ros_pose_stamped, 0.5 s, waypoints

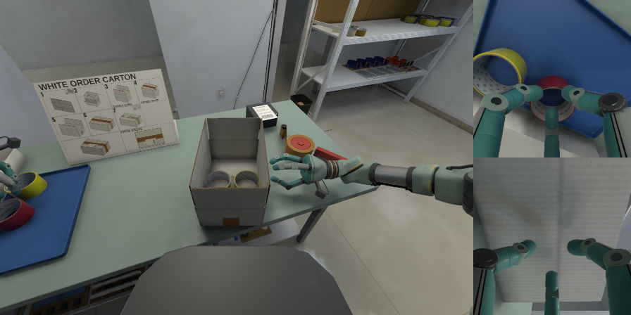R 486 -121 103, 1 100 0, 50 -1 87, 44, tips 0 -30 147, 26 15 146, -26 15 147. L 409 644 107, -1 -1 -100, -19 -98 1, 27, tips 0 22 147, 19 -11 146, -18 -11 147. Base. Head 0 46. Camera 106 2 551, 69 0 -72, 0 -100 0
right_pose: {position: {x: 0.4863, y: -0.1207, z: 0.1027}, orientation: {x: -0.186, y: -0.682, z: -0.684, w: 0.179}}
right_gripper: {position: 0.0442}
right_thumb: {thumb_x: 0.0000, thumb_y: -0.0302, thumb_z: 0.1466}
right_index: {index_x: 0.0260, index_y: 0.0147, index_z: 0.1464}
right_middle: {middle_x: -0.0263, middle_y: 0.0151, middle_z: 0.1471}
left_pose: {position: {x: 0.4088, y: 0.6441, z: 0.1068}, orientation: {x: 0.995, y: -0.097, z: -0.002, w: 0.004}}
left_gripper: {position: 0.0273}
left_thumb: {thumb_x: 0.0000, thumb_y: 0.0219, thumb_z: 0.1466}
left_index: {index_x: 0.0186, index_y: -0.0107, index_z: 0.1463}
left_middle: {middle_x: -0.0185, middle_y: -0.0112, middle_z: 0.1465}
base: {forward: 0.0000, left: 0.0000, turn_left: 0.000}
head: {pan: -0.001, tilt: 0.800}

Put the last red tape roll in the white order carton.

right_pose: {position: {x: 0.4862, y: -0.1211, z: 0.1028}, orientation: {x: -0.185, y: -0.682, z: -0.685, w: 0.179}}
right_thumb: {thumb_x: 0.0000, thumb_y: -0.0304, thumb_z: 0.1467}
right_index: {index_x: 0.0258, index_y: 0.0146, index_z: 0.1463}
right_middle: {middle_x: -0.0259, middle_y: 0.0150, middle_z: 0.1470}
left_pose: {position: {x: 0.4070, y: 0.6464, z: 0.0875}, orientation: {x: 0.995, y: -0.096, z: 0.001, w: 0.000}}
left_gripper: {position: 0.0277}
left_thumb: {thumb_x: 0.0000, thumb_y: 0.0226, thumb_z: 0.1468}
left_index: {index_x: 0.0182, index_y: -0.0102, index_z: 0.1459}
left_middle: {middle_x: -0.0178, middle_y: -0.0110, middle_z: 0.1459}
base: {forward: 0.0001, left: 0.0000, turn_left: 0.000}
head: {pan: 0.002, tilt: 0.800}
